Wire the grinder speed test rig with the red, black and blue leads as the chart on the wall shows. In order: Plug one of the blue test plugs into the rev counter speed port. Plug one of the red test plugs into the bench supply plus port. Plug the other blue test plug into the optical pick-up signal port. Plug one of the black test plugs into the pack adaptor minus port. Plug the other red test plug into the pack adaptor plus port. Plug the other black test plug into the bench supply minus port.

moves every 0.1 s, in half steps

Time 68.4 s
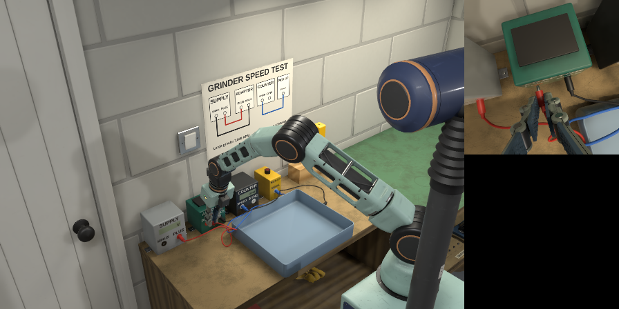C529 R470737571481594526581500559012e532622498

R500528502
R497522504
R495510507
R493504509
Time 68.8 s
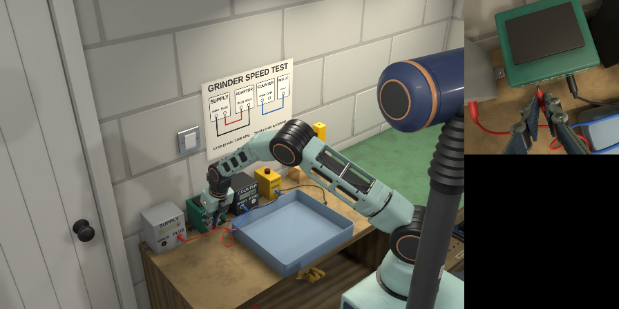C529 R469742572481595526581500559012e531625499

R490500513
R488498518
R485498522
R483498524
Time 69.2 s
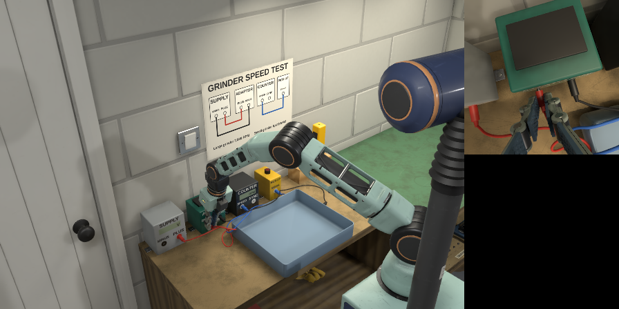C529 R468742573482595525581500559012e530628501

hold
R488498518
hold
hold
R492498513
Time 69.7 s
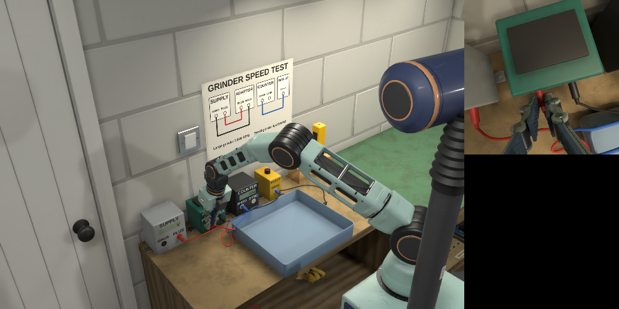C529 R468742573482595525581500559012e530628501

R495500507
R500500502
R502500498
R504500498
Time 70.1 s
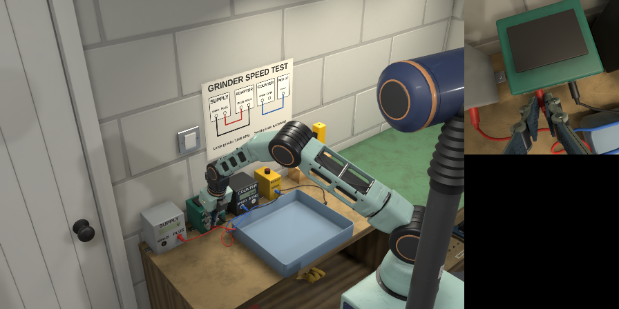C529 R468742573480594526581500559012e531627501

hold
hold
R502500500
R500500502500500500516
hold
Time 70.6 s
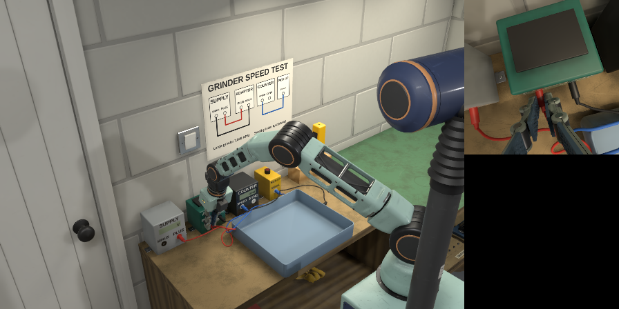C529 R468742573480594526581500559012e531627501

hold
hold
hold
hold
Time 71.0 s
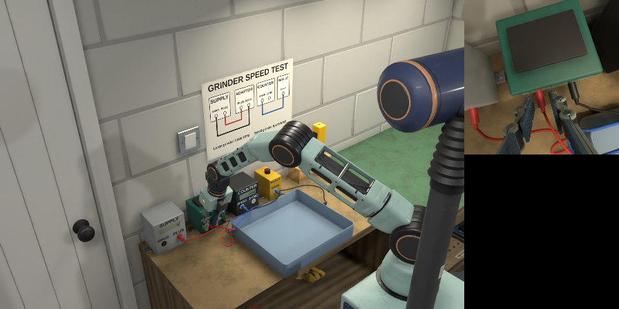C529 R468742574480594527581500559028e531627501

R500486498
R504466498
R516434498500496500500
R535416504500486500500
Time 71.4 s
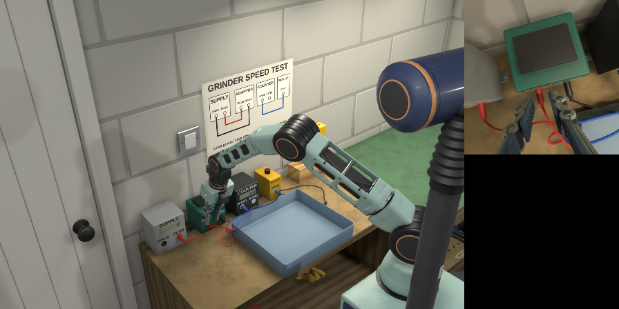C529 R469735573480594526580500560028e533621499

R573430521500466500500
R607464537498448498500
R625486547498438500500e614456576
R629496546498434500500
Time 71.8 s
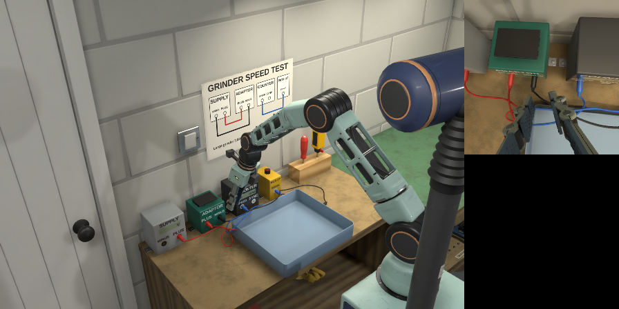C529 R493724581471594517551500586028e553608509

R627500544498432500500
R629500548498432500500
R627500548498434502500
R627500546498434502500
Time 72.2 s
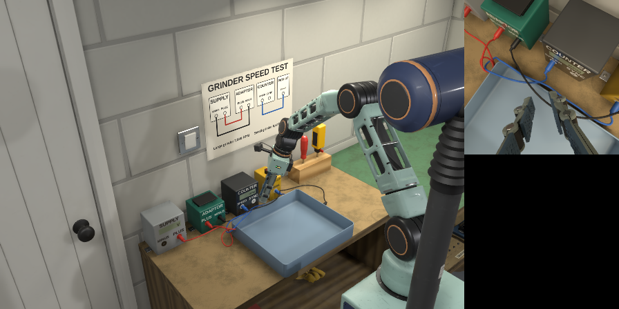C529 R517724590467594503509500600028e577609525

R627500548498434500500
R629502550498432500500
R629502548498432500500
R631500548500434502500
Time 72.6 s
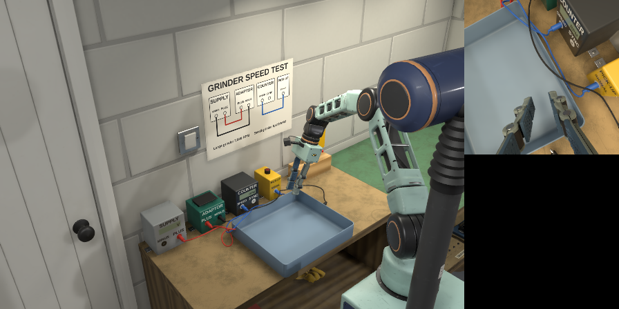C529 R549724602470594484455501589028e593618536

R629502548500436502500
R627508548500438500500
R608526541500454500500
R583542532500474500500
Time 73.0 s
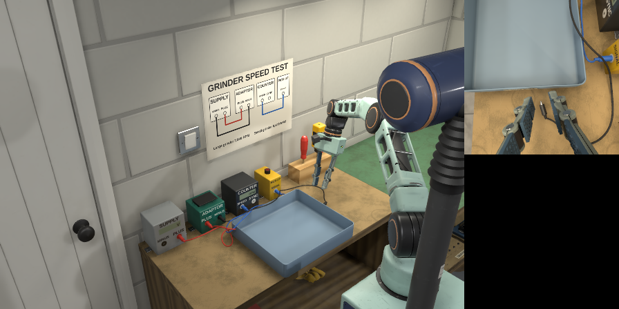C529 R572726610477594474426500567028e603634545

R546546516500490498500
R515540506
R498522500
hold
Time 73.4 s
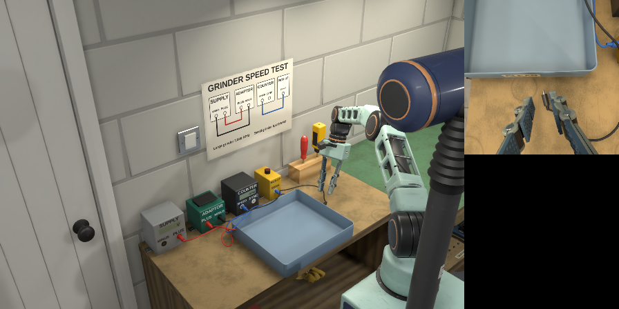C529 R578734612478594473423501564028e604642548

hold
hold
R500518502
R501538506
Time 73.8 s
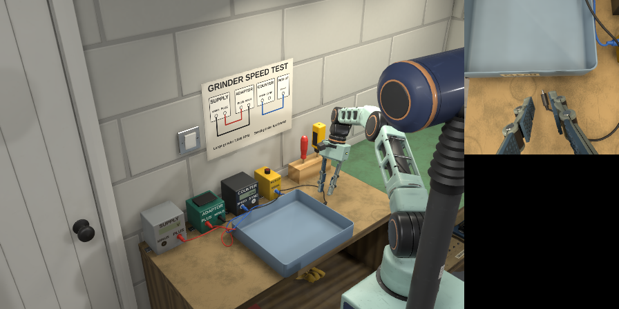C529 R578736612479594473423501564028e604642548

R501558506500498502500
R501562506502498502500
R500552502
R500536502
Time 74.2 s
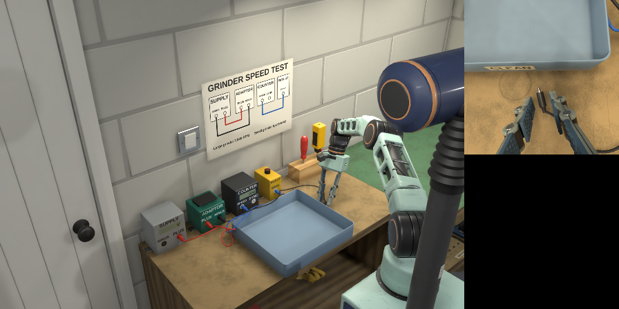C529 R578748613478594473422500563028e604650550

R500520502
R500508500
hold
hold
hold
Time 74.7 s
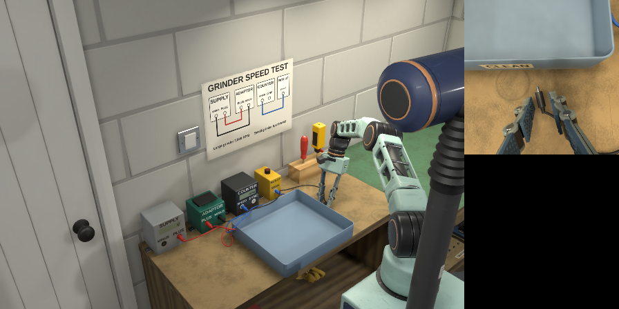C529 R578750613478594474422500563028e604651551

R500502500500500500490
R500502500500500500490
R500502500500500500473
hold
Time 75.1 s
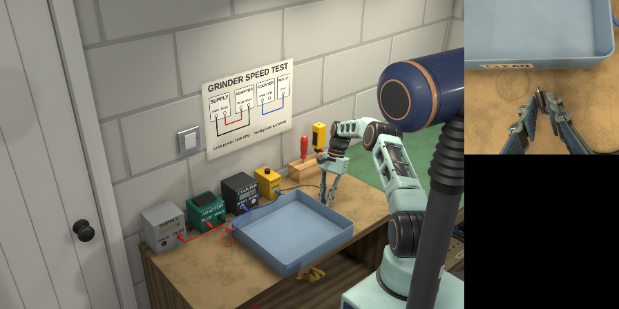C529 R578750613478594474422500563017e604651551

hold
hold
R500498500
R500486500
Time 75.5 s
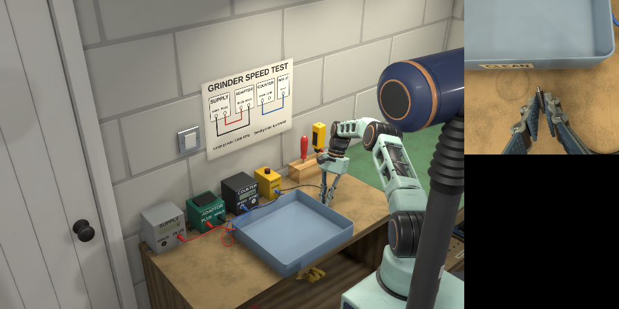C529 R578750613478594474422500563012e604651551

R500466500
R498432498500502500500
R496402497500506500500
R493380493500514500500e497420474
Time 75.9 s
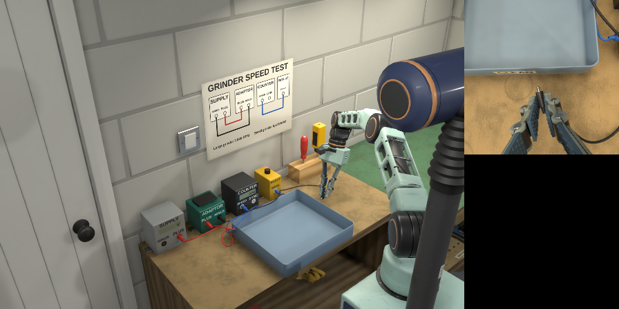C529 R578737613478594475424499565012e604642548

R491372489498520500500
R488370487498526500500
R486368488498530500500
R482370482500532500500
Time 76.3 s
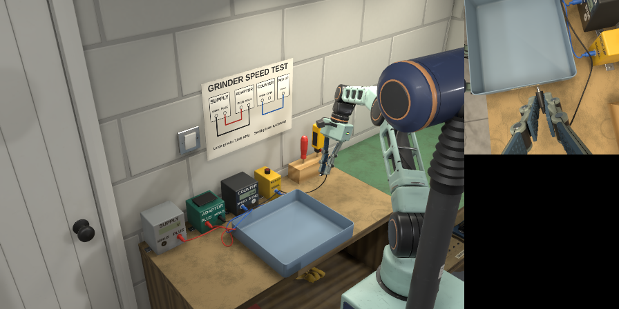C529 R575708611473594480437499578012e604623540

R473372475500532500500
R455384461498532500500
R437402449496532501500
R422426437490532497500
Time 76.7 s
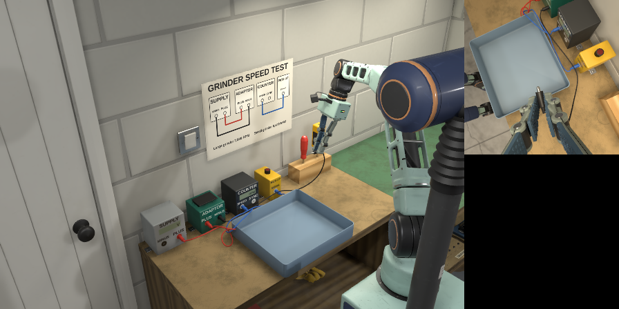C529 R566683603469594487459499591012e602606526

R410450427483532494500
R399474420480532488500
R397492416482532486500
R397506418486532484500
